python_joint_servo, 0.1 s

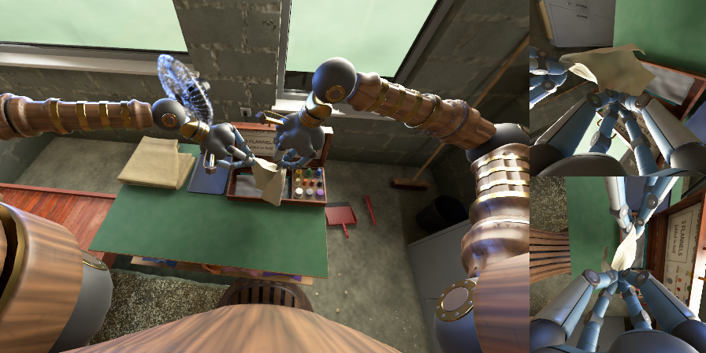R joints 42 76 -80 133 85 -90 135, 487 -26 1199, 2 28 -96, 70 -69 -19, 1, tips 0 -10 179, 8 1 179, 0 11 180, -12 1 179. L joints 65 92 -108 131 99 -34 16, 527 87 1141, 9 -68 -73, -75 43 -50, 0, tips 0 11 181, 13 3 182, -1 -7 182, -14 -2 182. Torso joints 478. Camera 104 4 1709, 53 4 -85, 7 -100 0
right.servo_j([0.727, 1.330, -1.397, 2.321, 1.489, -1.579, 2.359])
right.gripper.move(0.001)
right.move_thumb(0.000, -0.010, 0.179)
right.move_index(0.008, 0.001, 0.179)
right.move_middle(0.000, 0.011, 0.180)
right.move_ring(-0.012, 0.001, 0.179)
left.servo_j([1.132, 1.612, -1.883, 2.284, 1.731, -0.595, 0.278])
left.gripper.move(0.000)
left.move_thumb(0.000, 0.011, 0.181)
left.move_index(0.013, 0.003, 0.182)
left.move_middle(-0.001, -0.007, 0.182)
left.move_ring(-0.014, -0.002, 0.182)
torso.move(0.478)

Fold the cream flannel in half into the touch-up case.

right.servo_j([0.772, 1.305, -1.408, 2.365, 1.477, -1.561, 2.245])
right.gripper.move(0.000)
right.move_thumb(0.000, 0.015, 0.162)
right.move_index(-0.027, 0.000, 0.152)
right.move_middle(0.000, -0.027, 0.152)
right.move_ring(0.023, 0.000, 0.153)
left.servo_j([1.103, 1.680, -1.853, 2.313, 1.743, -0.637, 0.336])
left.move_thumb(0.000, -0.018, 0.162)
left.move_index(-0.028, 0.000, 0.151)
left.move_middle(0.000, 0.035, 0.153)
left.move_ring(0.028, 0.000, 0.151)
